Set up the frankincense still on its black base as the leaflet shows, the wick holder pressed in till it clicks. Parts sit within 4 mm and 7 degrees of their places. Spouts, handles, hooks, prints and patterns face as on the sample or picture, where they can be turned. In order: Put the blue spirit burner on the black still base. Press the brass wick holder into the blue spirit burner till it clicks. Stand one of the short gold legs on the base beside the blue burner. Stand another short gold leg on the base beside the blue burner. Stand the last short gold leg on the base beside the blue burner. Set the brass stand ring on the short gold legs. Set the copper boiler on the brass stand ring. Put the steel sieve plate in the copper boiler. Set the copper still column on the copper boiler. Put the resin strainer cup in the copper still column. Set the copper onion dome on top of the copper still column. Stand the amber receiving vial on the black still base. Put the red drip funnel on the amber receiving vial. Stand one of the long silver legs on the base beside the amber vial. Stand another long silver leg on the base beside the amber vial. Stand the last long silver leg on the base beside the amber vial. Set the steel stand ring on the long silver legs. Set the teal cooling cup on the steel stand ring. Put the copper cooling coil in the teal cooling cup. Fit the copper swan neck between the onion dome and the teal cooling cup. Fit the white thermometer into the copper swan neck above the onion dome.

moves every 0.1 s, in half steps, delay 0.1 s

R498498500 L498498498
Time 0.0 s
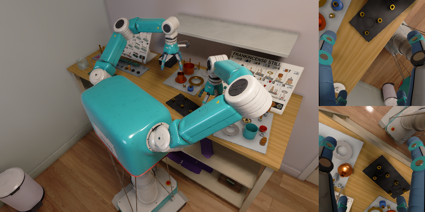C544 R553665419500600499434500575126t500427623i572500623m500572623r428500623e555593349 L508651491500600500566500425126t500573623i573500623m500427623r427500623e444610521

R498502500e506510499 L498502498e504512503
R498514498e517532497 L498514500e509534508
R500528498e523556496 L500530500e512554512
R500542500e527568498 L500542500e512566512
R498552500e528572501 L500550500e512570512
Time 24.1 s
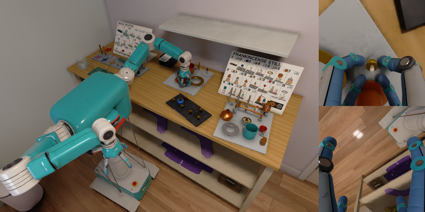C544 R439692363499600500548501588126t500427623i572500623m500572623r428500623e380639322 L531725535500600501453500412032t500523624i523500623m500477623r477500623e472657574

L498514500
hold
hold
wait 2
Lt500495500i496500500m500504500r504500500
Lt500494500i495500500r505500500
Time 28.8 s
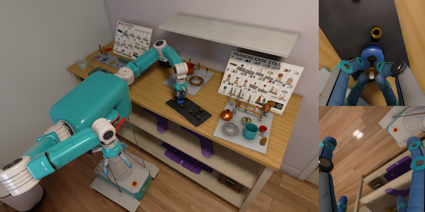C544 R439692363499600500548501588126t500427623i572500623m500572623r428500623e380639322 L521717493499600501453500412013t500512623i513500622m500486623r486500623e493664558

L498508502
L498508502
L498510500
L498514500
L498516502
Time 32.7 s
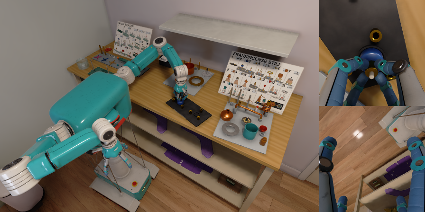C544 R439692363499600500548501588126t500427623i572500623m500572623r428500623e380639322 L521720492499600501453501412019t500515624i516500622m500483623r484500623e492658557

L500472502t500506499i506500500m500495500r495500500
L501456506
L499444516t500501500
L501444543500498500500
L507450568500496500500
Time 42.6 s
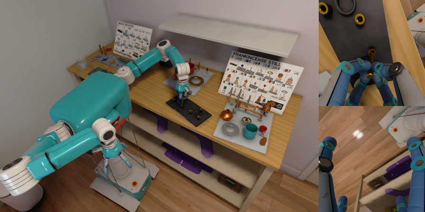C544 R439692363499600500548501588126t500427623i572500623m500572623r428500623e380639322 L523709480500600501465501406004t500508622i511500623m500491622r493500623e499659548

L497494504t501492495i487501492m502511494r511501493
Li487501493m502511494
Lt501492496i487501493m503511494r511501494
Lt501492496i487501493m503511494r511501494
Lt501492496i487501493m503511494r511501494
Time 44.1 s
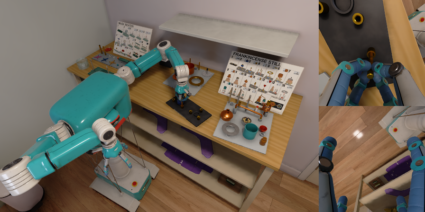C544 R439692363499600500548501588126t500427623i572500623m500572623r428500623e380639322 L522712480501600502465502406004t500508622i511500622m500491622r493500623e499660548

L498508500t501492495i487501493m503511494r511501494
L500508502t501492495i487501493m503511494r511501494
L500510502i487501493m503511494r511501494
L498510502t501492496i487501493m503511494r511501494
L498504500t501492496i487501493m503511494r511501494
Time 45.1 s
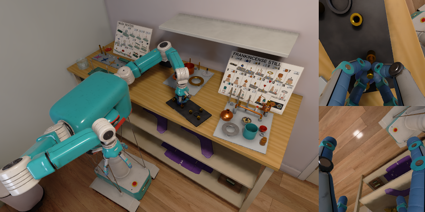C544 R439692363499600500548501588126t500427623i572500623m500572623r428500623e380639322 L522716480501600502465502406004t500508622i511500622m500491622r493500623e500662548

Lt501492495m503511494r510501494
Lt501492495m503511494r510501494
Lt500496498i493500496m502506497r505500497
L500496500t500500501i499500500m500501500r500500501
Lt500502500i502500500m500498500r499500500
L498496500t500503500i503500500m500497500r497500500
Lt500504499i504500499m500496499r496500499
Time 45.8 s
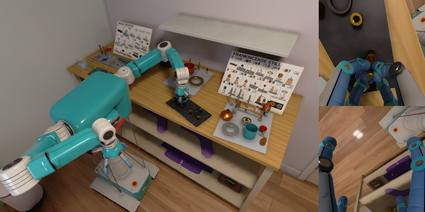C544 R439692363499600500548501588126t500427623i572500623m500572623r428500623e380639322 L522716480501600502465502406007t500510623i513500623m500489623r492500623e500662548

Lt500507500i507500500m500493500r490500500
L500490500t500507500i506500500
L500476502t500505501i503500501
L499460506500500498500
L502444512r498500500
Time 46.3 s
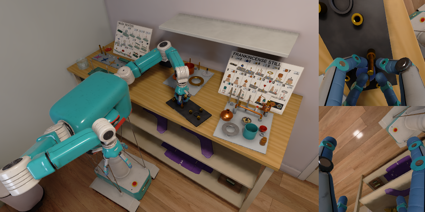C544 R439692363499600500548501588126t500427623i572500623m500572623r428500623e380639322 L522713480501600502465502406022t500518623i519500623m500482623r482500623e500661548

L511438530501500496500t500501500
L521444554503500494500
L528460578503500494500
L533480595503500496500
L534496601503500494500
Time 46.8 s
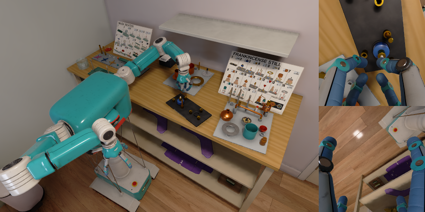C544 R439692363499600500548501588126t500427623i572500623m500572623r428500623e380639322 L528700494505600503465505406024t500519623i519500623m500482623r481500623e494657554

L536506601503500494500
L536510601503500494500
L534512599501500494500
L536514599501500492500
L538514600503500492500
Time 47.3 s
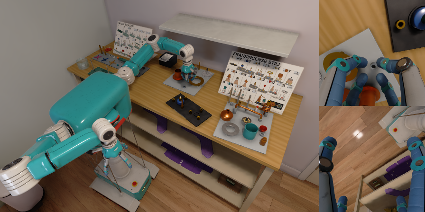C544 R439692363499600500548501588126t500427623i572500623m500572623r428500623e380639322 L537703522510599505465508407024t500519623i519500623m500482623r481500623e481657568

L538512600503500494500
L538510600503500494500
L538510600503500494500
L538508600503500494500
L540506598503500494500
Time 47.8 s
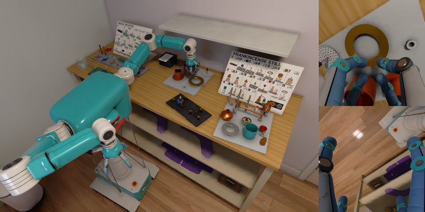C544 R439692363499600500548501588126t500427623i572500623m500572623r428500623e380639322 L548706550515599508466512407024t500519623i519500623m500482623r481500623e474657573

L540506598503500492500
L540504598501500492500
L540502600501500492500
L539502594503500494500
L535502581503500496500
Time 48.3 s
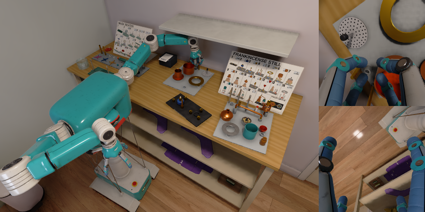C544 R439692363499600500548501588126t500427623i572500623m500572623r428500623e380639322 L559708577521597509467516407024t500519623i519500623m500482623r481500623e476658572

L526500561e534510479
L517498543
L510494524
hold
L499498504
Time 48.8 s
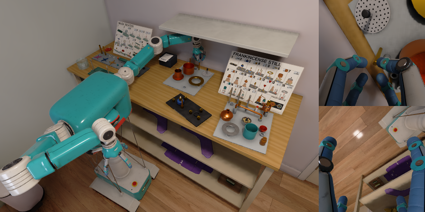C544 R439692363499600500548501588126t500427623i572500623m500572623r428500623e380639322 L565708589522597510467517407024t500519623i519500623m500482623r481500623e483661567

hold
hold
L498504500
L496512499
L496522501
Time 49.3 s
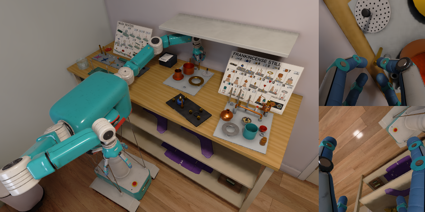C544 R439692363499600500548501588126t500427623i572500623m500572623r428500623e380639322 L565709590522597510467517407024t500519623i519500623m500482623r481500623e483662567

L498528502
L498526500
L498520498
L500514500
L500508502
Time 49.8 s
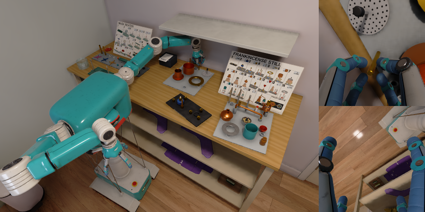C544 R439692363499600500548501588126t500427623i572500623m500572623r428500623e380639322 L565716590522597510467517407024t500519623i519500623m500482623r481500623e483663569

L500504500
L498500500
hold
hold
Lt500496500i496500500m500503500r504500500
Lt500495500i495500500m500504500r505500500
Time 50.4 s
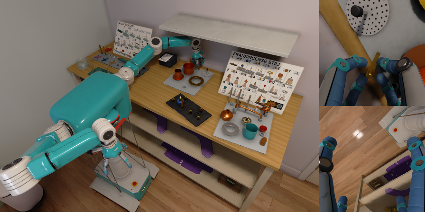C544 R439692363499600500548501588126t500427623i572500623m500572623r428500623e380639322 L565717590522597510467517407024t500519623i519500623m500482623r481500623e483663569

Li495500500r505500500
Lt500495500i495500500m500504500r505500500
Lt500495500i495500500m500504500r505500500
Lt500495500i495500500m500504500r505500500
Lt500495500i494500500m500505500r506500500
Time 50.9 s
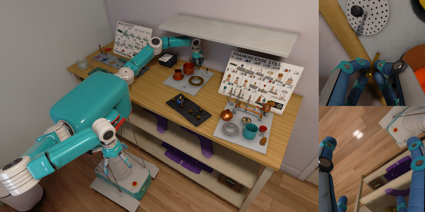C544 R439692363499600500548501588126t500427623i572500623m500572623r428500623e380639322 L565717590522597510467517407012t500512623i512500623m500486623r487500623e483663569

Lt500495500i494500500m500505500r506500500
Lt500499500i498500499m500501500r502500499
Lt500496497i493500495m500506496r507500495
Lt500493495i488500492m500511493r512500492
Lt500491494i485500491m500514492r515500491
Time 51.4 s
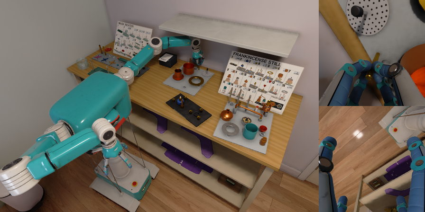C544 R439692363499600500548501588126t500427623i572500623m500572623r428500623e380639322 L565717590522597510467517407007t500509624i510500624m500489624r490500624e483663569

L500494500i486500492m500512493r514500492
L498482500
L496470497
L489464482
L482468463
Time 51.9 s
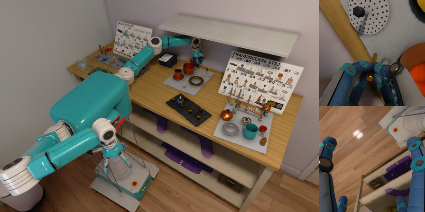C544 R439692363499600500548501588126t500427623i572500623m500572623r428500623e380639322 L564715589521597510467517407005t500508622i509500623m500490622r491500623e482662569

L467478440500500502500
L457490420
L450492409499500504500
L449490406
L446484408
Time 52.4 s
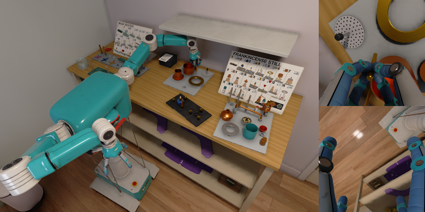C544 R439692363499600500548501588126t500427623i572500623m500572623r428500623e380639322 L555710571520597510466517407005t500508622i509500623m500490622r491500623e473657574

L444478408497500504500
L444476410
L444476412497500504500
L444480412
L442484411
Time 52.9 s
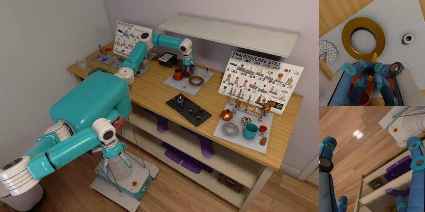C544 R439692363499600500548501588126t500427623i572500623m500572623r428500623e380639322 L541705546518598509466515407005t500508622i509500623m500490622r491500623e468655575

L440490413497500504500
L440496413
L440504411499500504500
L440510411499500504500
L442514413
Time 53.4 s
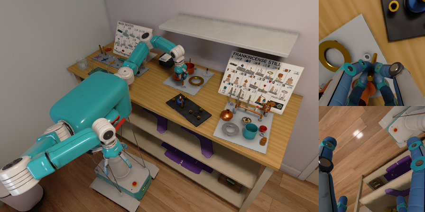C544 R439692363499600500548501588126t500427623i572500623m500572623r428500623e380639322 L525704522516598508466513407004t500508622i509500623m500490622r491500623e471655574

L443514417498500502500
L449514427e544502469
L461514441e540500468
L472508459500500502500e531502473
L482506475e519502483
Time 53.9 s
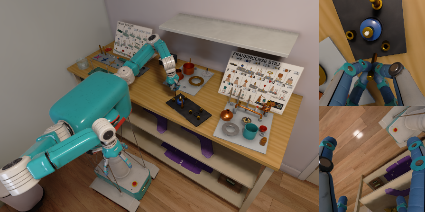C544 R439692363499600500548501588126t500427623i572500623m500572623r428500623e380639322 L511708500515599507466512407004t500508622i509500623m500490622r491500623e483656566

L492500488
hold
hold
hold
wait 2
L500498500
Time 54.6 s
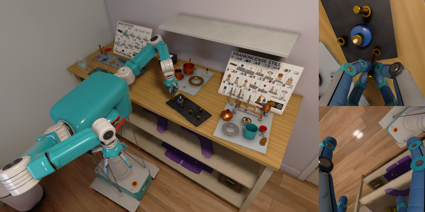C544 R439692363499600500548501588126t500427623i572500623m500572623r428500623e380639322 L509709497514599507466512407004t500508622i509500623m500490622r491500623e486657563

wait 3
L498500500
L498502498502500502500
L499504496501500504500
L500506498
L500508502
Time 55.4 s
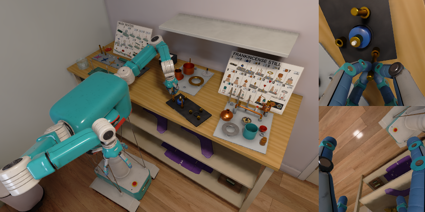C544 R439692363499600500548501588126t500427623i572500623m500572623r428500623e380639322 L509711496512599508465512407004t500508622i509500623m500490622r491500623e487657562

L498510502
L498510500
L500508500
L500508502
L498508502
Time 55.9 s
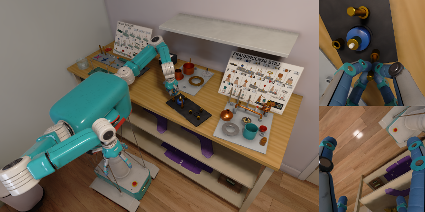C544 R439692363499600500548501588126t500427623i572500623m500572623r428500623e380639322 L509714496512599508465512407004t500508622i509500623m500490622r491500623e487658562

L498508500
L498508500
L498508500
L498506502
hold
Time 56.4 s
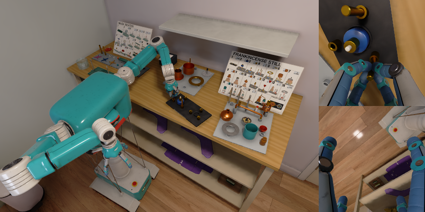C544 R439692363499600500548501588126t500427623i572500623m500572623r428500623e380639322 L509717496512599508465512407004t500508622i509500623m500490622r491500623e488659562

L500496500
hold
L500498500
hold
hold
hold
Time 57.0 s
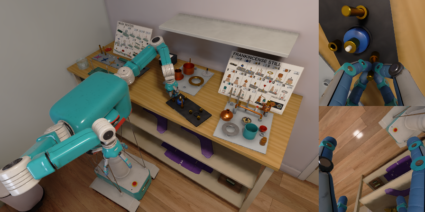C544 R439692363499600500548501588126t500427623i572500623m500572623r428500623e380639322 L509717496512599508465512407004t500508622i509500623m500490622r491500623e488659562

Lt500495498i492500496m500507497r508500496
L498496502t500499499i499500499m500501499r502500499
Lt500501500i501500500m500499500r499500500
Lt500502500i502500500m500498500r498500500
Lt500504500i503500500m500497500r496500500
L500494500t500507500i507500500m500494500r493500500
L500484500t500508500i508500500m500492500r493500500
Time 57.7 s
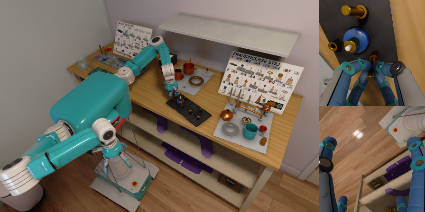C544 R439692363499600500548501588126t500427623i572500623m500572623r428500623e380639322 L509716496512599508465512407009t500511623i511500623m500488623r488500623e488659562

L500472502500498500500m500495500
L499458504498488498500
L501448508498478498500m500499501
L507452517496472497500r499500500
L511462528494468497500
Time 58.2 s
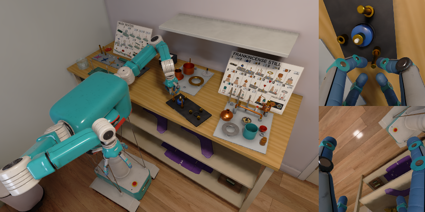C544 R439692363499600500548501588126t500427623i572500623m500572623r428500623e380639322 L509708497512599508474511404023t500518623i519500623m500481623r482500623e486657563

L514468537494464497500
L515476541494464497500
L517482543496466497500
L517488545496466497500
L516492547494466497500
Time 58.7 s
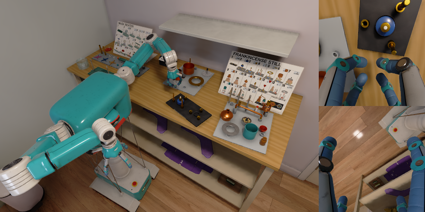C544 R439692363499600500548501588126t500427623i572500623m500572623r428500623e380639322 L514701507513599507506507400024t500519623i519500623m500481623r481500623e479655569

L516494547494464497500
L516496547494464497500
L514500547496466497500
L514502547496466497500
L514504547494464497500
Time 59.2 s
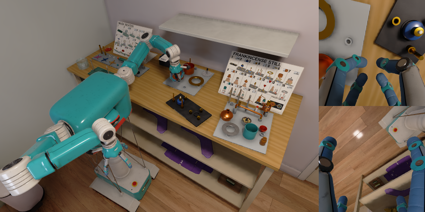C544 R439692363499600500548501588126t500427623i572500623m500572623r428500623e380639322 L518700520513599507538502408024t500519623i519500623m500481623r481500623e470655574

L514504547494464497500
L514504547494466497500
L514506547494466499500
L514506547494466497500
L514508547496466497500e482504509
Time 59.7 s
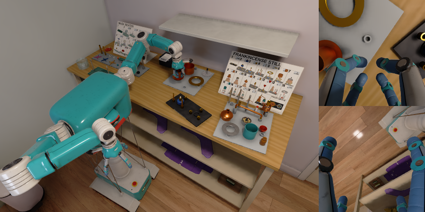C544 R439692363499600500548501588126t500427623i572500623m500572623r428500623e380639322 L522702533513599506567496426024t500519623i519500623m500481623r481500623e462654578

L512508547496464497500
L512506547494464497500
L514506547494466499500
L515506545494466499500
L514506547494466497500
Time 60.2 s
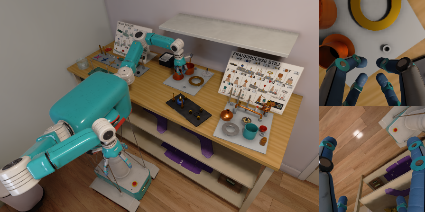C544 R439692363499600500548501588126t500427623i572500623m500572623r428500623e380639322 L526704545513599505587491452024t500519623i519500623m500481623r481500623e458654579

L514506547496464497500
L512506547496464499500
L515506545494466497500
L514506547494466497500
L514504547494466499500
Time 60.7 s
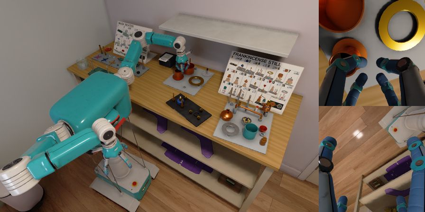C544 R439692363499600500548501588126t500427623i572500623m500572623r428500623e380639322 L531707558513599505598488484024t500519623i519500623m500481623r481500623e456653580

L516502547494464499500
L516502547494464497500
L515500545496466497500
L515500545496466499500
L516500547494466499500
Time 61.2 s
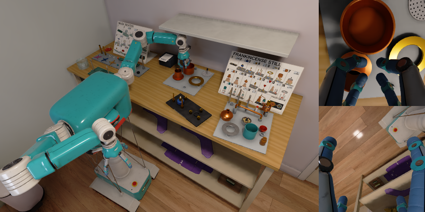C544 R439692363499600500548501588126t500427623i572500623m500572623r428500623e380639322 L535708571513599504597486518024t500519623i519500623m500481623r481500623e457653579

L518500548494466497500
L516498547494466497500
L514498547494464499500
L517498545496464499500
L517498545496466499500
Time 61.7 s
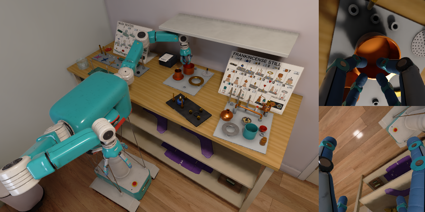C544 R439692363499600500548501588126t500427623i572500623m500572623r428500623e380639322 L540708584513599503586487549024t500519623i519500623m500481623r481500623e461654578

L517498545494466499500
L516498547494464497500
L516498547494466497500
L518498550496474499500
L518498552498480500500
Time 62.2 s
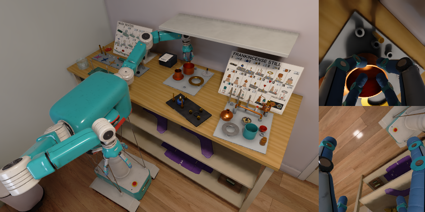C544 R439692363499600500548501588126t500427623i572500623m500572623r428500623e380639322 L544708597514599502565489575024t500519623i519500623m500481623r481500623e467656576

L515500541
L511498530500496500500
L503498517
hold
L500498502
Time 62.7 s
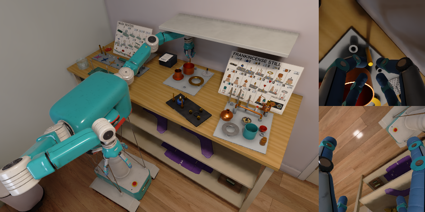C544 R439692363499600500548501588126t500427623i572500623m500572623r428500623e380639322 L548709606514599502557490581024t500519623i519500623m500481623r481500623e476660572

hold
hold
L500508498500502500500
L501520496
L498528498500502500500
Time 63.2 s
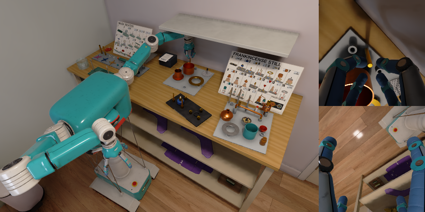C544 R439692363499600500548501588126t500427623i572500623m500572623r428500623e380639322 L548710606514599503558489581024t500519623i519500623m500481623r481500623e476660573

L498530500
L498526500
L500516500
L500506500
hold
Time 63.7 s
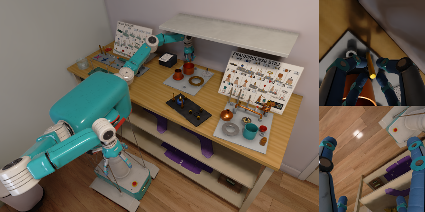C544 R439692363499600500548501588126t500427623i572500623m500572623r428500623e380639322 L548717606514599503558489581024t500519623i519500623m500481623r481500623e475661573

hold
Lt500496500i496500500m500505500r504500500
Li495500500m500506500r505500500
Lt500496501i495500500r505500500
Lt500496501i494500500m500506500r506500500
Lt500495500i494500500m500506500r506500500
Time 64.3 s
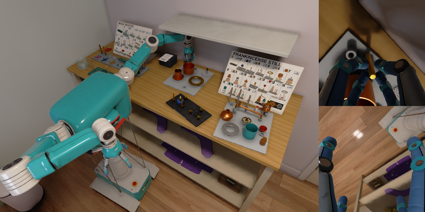C544 R439692363499600500548501588126t500427623i572500623m500572623r428500623e380639322 L548717606514599503558489581015t500515623i515500623m500486624r485500623e476661573

Lt500494500i494500500m500506500r506500500
Lt500494499i494500499m500507499r506500499
Lt500499499i498500499m500502499r506500499
Lt500496498i494500497m500507497r506500497
Lt500493496i489500494m500512493r510500494
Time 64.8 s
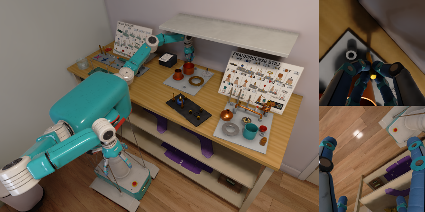C544 R439692363499600500548501588126t500427623i572500623m500572623r428500623e380639322 L548717606514599503558489581007t500511624i511500624m500490624r490500624e476661573

L498496502t500490494i485500491m500515491r514500491
L498484500
L494470497500502500500
L481466491500504500500i486500492r512500493
L467472480500506500500
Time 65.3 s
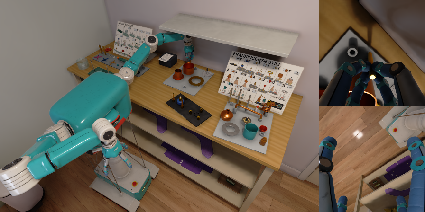C544 R439692363499600500548501588126t500427623i572500623m500572623r428500623e380639322 L547713605514599503559489580004t500509623i509500623m500492623r492500623e475660573

L443484466500508500500e424474530
L423494453500510502500
L412498445500512502500
L410494442500514502500
L413488437500514502500
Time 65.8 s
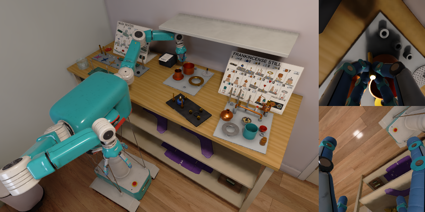C544 R439692363499600500548501588126t500427623i572500623m500572623r428500623e380639322 L529711594514599502566489574004t500509623i509500623m500492623r492500623e454653580

L420484430500514502500e420488505
L430480423500514502500e433492501
L443480419499512504500e452494498
L458482414499512504500e472494497
L474484411498512502500e490496498
